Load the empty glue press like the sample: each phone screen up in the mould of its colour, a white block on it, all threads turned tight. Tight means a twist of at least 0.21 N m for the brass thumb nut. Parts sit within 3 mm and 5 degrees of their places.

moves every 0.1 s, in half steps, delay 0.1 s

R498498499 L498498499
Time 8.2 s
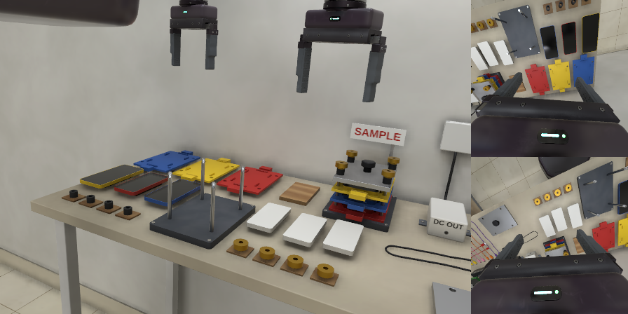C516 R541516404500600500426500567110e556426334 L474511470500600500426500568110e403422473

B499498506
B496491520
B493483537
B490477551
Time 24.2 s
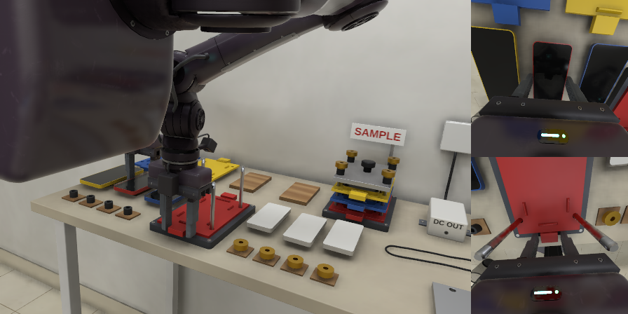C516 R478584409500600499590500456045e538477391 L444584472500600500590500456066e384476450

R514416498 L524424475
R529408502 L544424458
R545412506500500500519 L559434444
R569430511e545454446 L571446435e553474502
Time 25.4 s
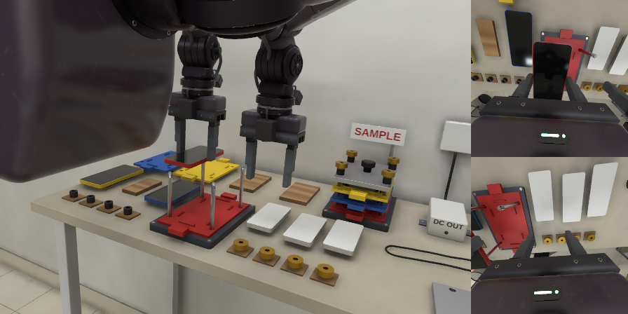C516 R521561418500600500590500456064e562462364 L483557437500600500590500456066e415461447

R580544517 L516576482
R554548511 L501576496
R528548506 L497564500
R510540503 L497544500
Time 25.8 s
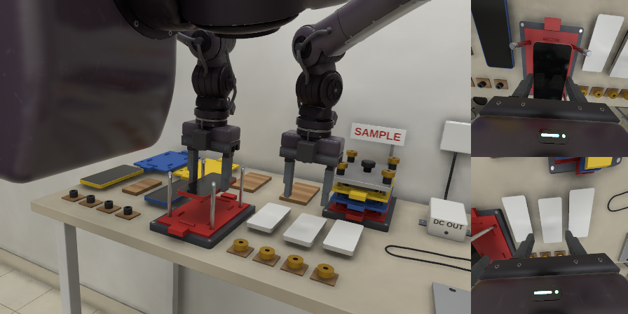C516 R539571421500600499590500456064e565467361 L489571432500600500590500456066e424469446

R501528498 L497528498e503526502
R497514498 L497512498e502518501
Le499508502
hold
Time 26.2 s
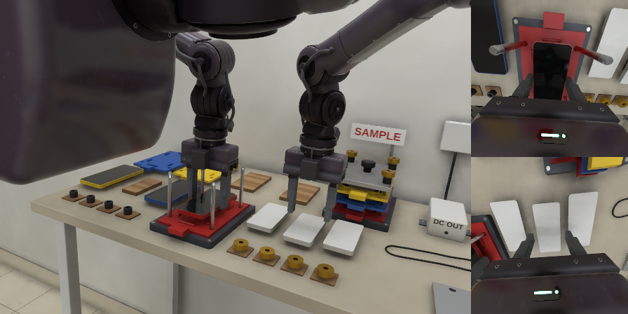C516 R541578422500600500590500455064e565471362 L489579432500600500590500456066e425475447

hold
R498498499
hold
R497496500 L496498499
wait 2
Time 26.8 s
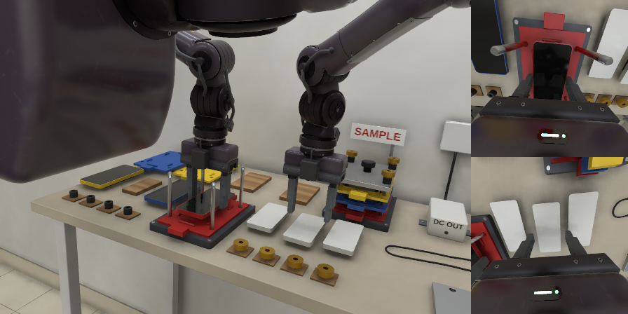C516 R541578422500600500590500455064e565471362 L489579432500600500590500456066e425475447

L497498500
hold
hold
R496510499 L497508498
R496520499 L497518498
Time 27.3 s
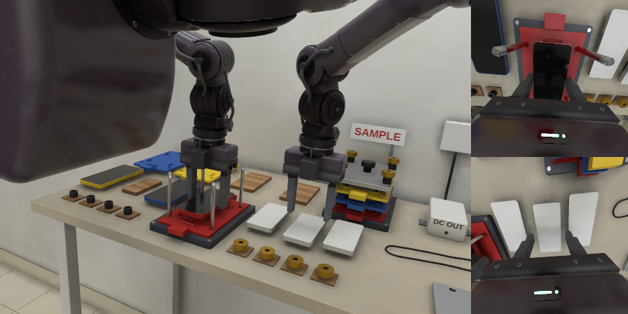C516 R541578422500600500590500455064e565470362 L489579432500600500590500456066e425475447

R496524499 L497518500
R498524499 L498512499
R498522499 L497506498
R497518498
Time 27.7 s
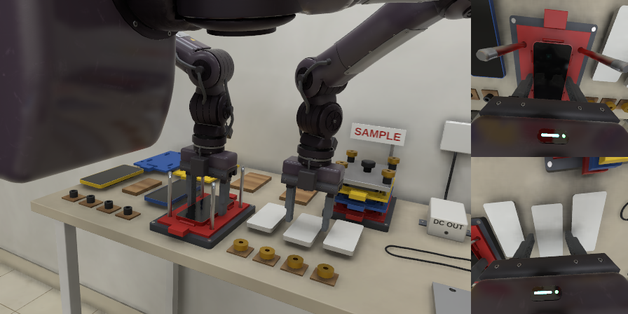C516 R540584422500600500590500455064e565473364 L489583432500600500590500456066e425478447

R497510498
hold
L498498499
R498498499500502500460 L498500499501500498512
R498498499500502500460
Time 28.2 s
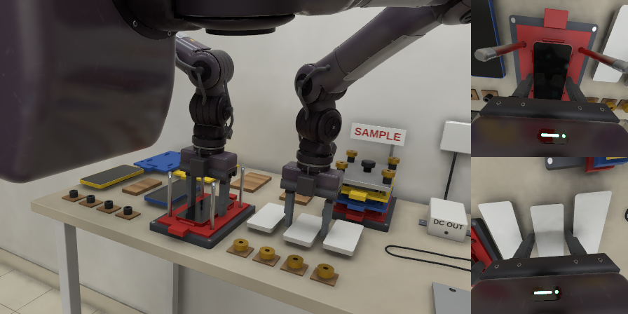C516 R540586422500600500589500455064e565475365 L489583432500600500590500456066e426478447

R498498499500500500460 L498500499500500500500
hold
hold
R498498499500500500460
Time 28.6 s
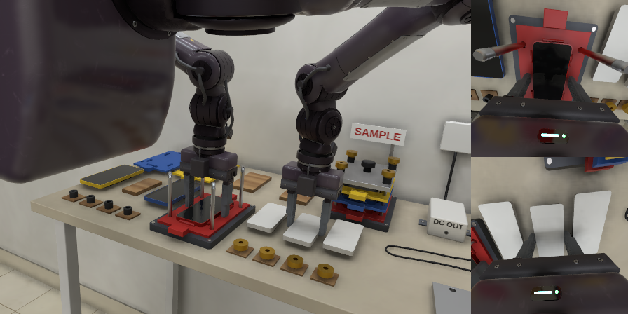C516 R540586422500600500589500455056e565475365 L489583432500600500590500456078e426478447

R498498499500500500490 L496498499
R498498499500500500490
R497498498500500500490
hold
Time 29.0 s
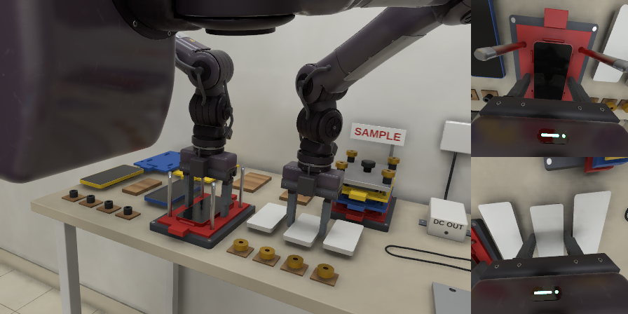C516 R540586422500600500589500455055e565475364 L489583432500600500590500456078e425478447

hold
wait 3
R497478500 L498478499
R494456501 L496454502
R478438503e494468501 L488430509
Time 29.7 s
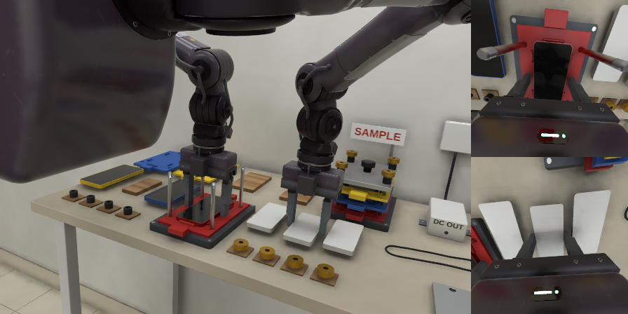C516 R540584422500600500589500455055e565474364 L489582432500600500590500456078e425477447

R459430505e488466509 L480416520
R434428511e479466522 L469416539
R416434515 L454428558500500500475
R408442519 L445448574
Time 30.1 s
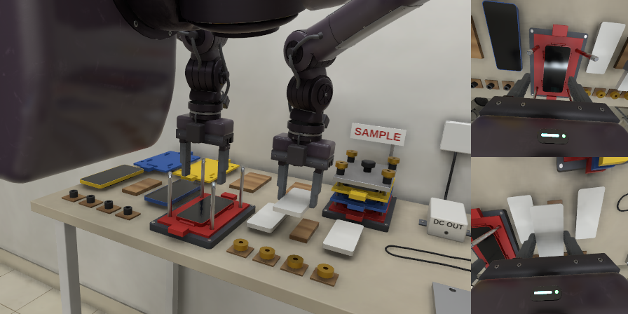C516 R532570423499600500589501455055e563467365 L485565437500600501590500456078e417467448

R406446519 L439468582e442476501
R404450515 L437486585
R402458517 L437496585
R402480517 L435504587
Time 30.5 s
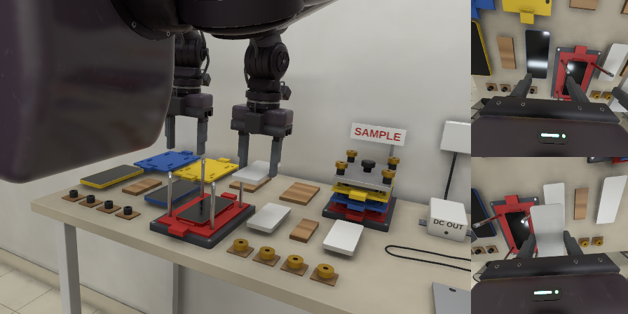C516 R511558428500600500589500455055e555461374 L472557455501600500590500456064e402462449

R409508515500498500500 L438510586
R429546512e451526549 L438512586
R452576507e462540541 L438514586
R476578502e476546529 L439516585
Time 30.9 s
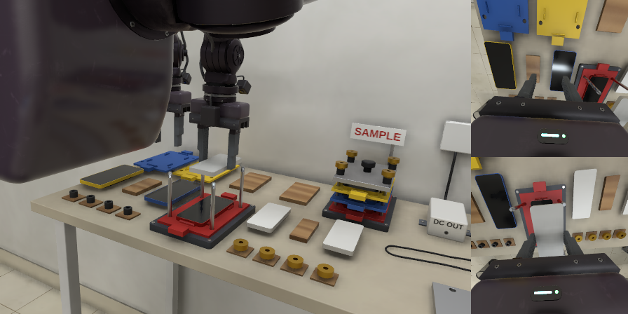C516 R492560432500600499590499456055e543463385 L458559475501600500590499456053e393463449

R493566500e487538518 L442520581
R501546498 L445530577
R500528497 L450540570e513538510
R501514496 L463550547e517546510
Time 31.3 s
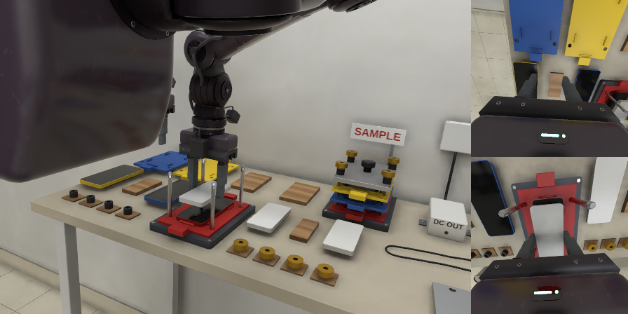C516 R488575432500600499590500456055e539471390 L445564495501600500590499456053e391467450

L479554524e521540508
L493544510e515538506
L500528500e509536504
L501514496
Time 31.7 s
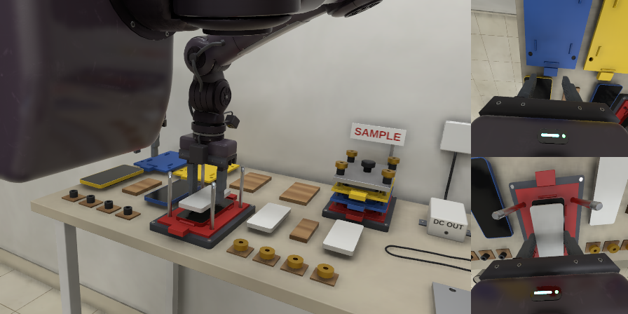C516 R488577432500600500590500456055e539473390 L439576503501600500590500456053e392475451

hold
hold
R501498498
hold
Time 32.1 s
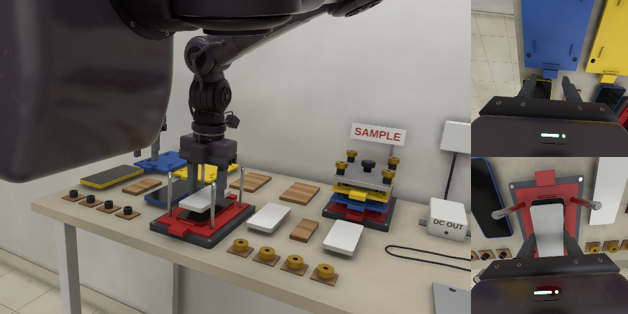C516 R488577432500600500590500456055e539473390 L439578502501600501590500456053e392477451

hold
L504496495
hold
hold
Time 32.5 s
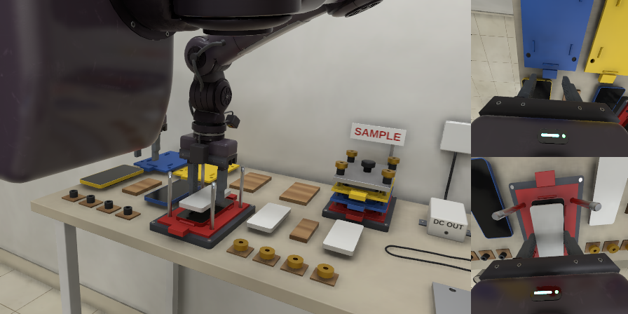C516 R488577432500600500590500456055e539473390 L440578502501600501590500456053e392477451

hold
R500510497 L501510496499500502500
R501520496 L502520494
R502520497 L504526495
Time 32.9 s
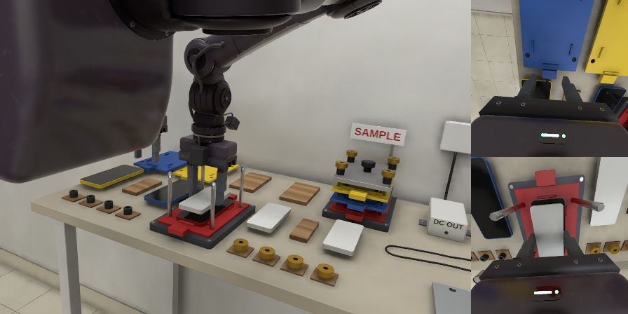C516 R488578432500600500590500456055e539473390 L440579502500600500590500456053e393478451

R501514498 L502524497
R501508498 L501520496
L500516497
hold
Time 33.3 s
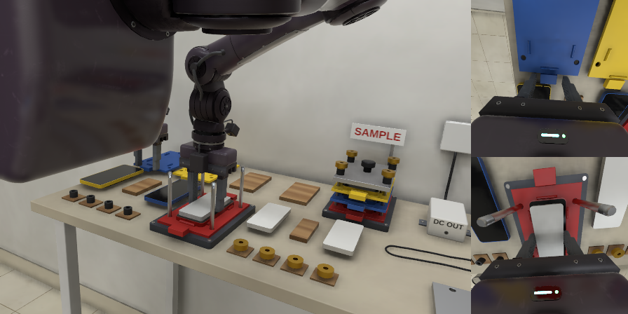C516 R488581432500600500590500456055e538475391 L440585502500600500590500456053e395481452

L501502496
hold
R501500496500500500512 L500498497500500500460
L500496497500500500460
L501496496500500500460
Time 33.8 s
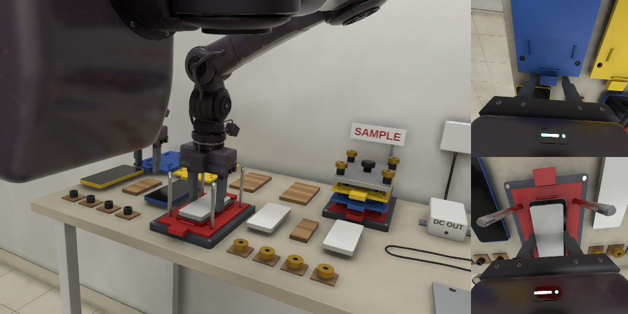C516 R488581432500600500590500456055e538475391 L440586502500600500590500456053e395482452

hold
R501498498 L500498497
L500498497500500500461
hold
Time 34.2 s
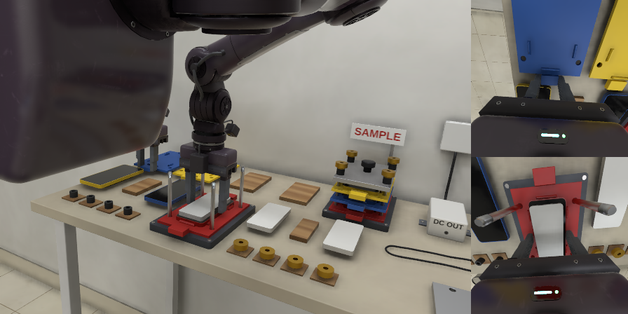C516 R489581432500600500590500456067e538476391 L440586502500600500590500456034e395482452

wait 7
R501500496
R504500495
hold
hold
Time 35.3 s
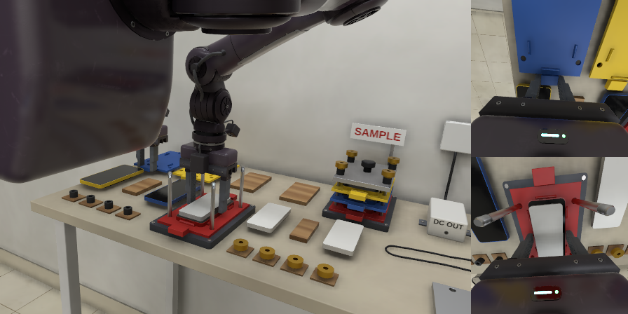C516 R489581432500600500590500456067e539476391 L440586502500600500590500456034e395482452

hold
R502480497 L500480497
R512464494500500500507 L501460496
R541462488 L504436491
R569468481 L510420480
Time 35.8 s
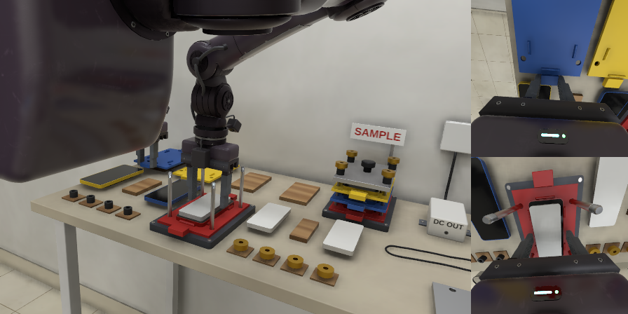C516 R490578432500600500590500456067e540473389 L440582502500600499590500456034e394480452

R588478476 L520416463
R598488473 L529420444
R600492472e552484444 L537436427
R599492474e545486443 L542452417e496472495
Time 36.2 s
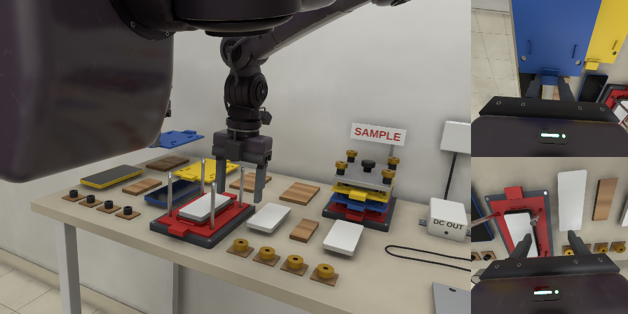C516 R508573428500600500590500456074e553469378 L444565494500600500590500456034e389471450

R601492475e542490444 L547466410e509466494
R602492474e537494443 L548474409e515474496
R601494475e532496447 L549484407e520488500
R601494475 L551490405e528482499
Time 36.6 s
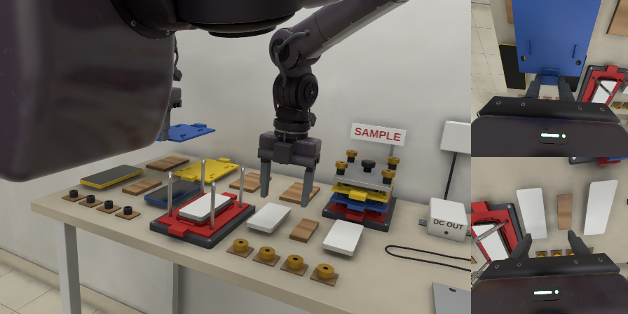C516 R531571422500600500590500456074e563466365 L454556475500600500590500456034e389464449

R598496476e528516449 L549496407e538478499
R590502477 L548498406e543488499
R569516481 L548498406501502498500e544498501
R544528488e508526489 L547500407e552502501
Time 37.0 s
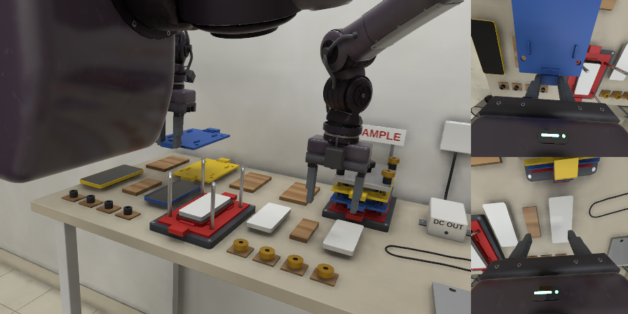C516 R553571417499600500590500456074e569468353 L465556454500600500590500456034e396461448

R520530493e507534498 L547500407e557504500
R504526498 L547500407e562504497
R498514499 L542500414e559504494
L536498425e554500491
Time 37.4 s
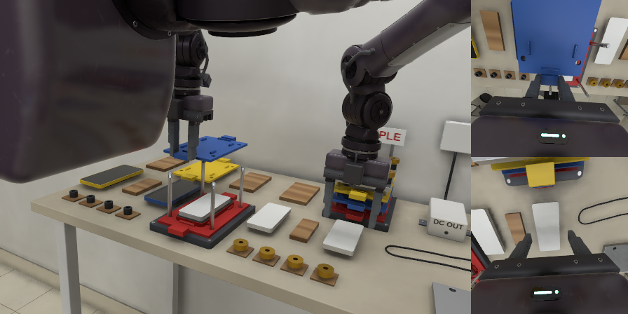C516 R559577416499600499590500456074e571473351 L476556434500600500590500455034e409461448

R496498499 L526498445e544490488
L517498463e530480487
L506498482e516486492
L499498494e504496498
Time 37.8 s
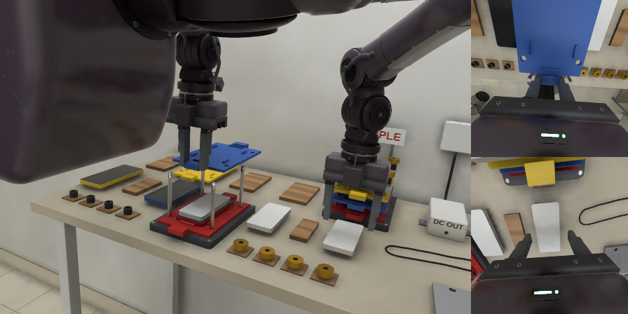C516 R559578416500600500590500456074e571474351 L483556421500600500589500455034e419459445

hold
hold
hold
hold
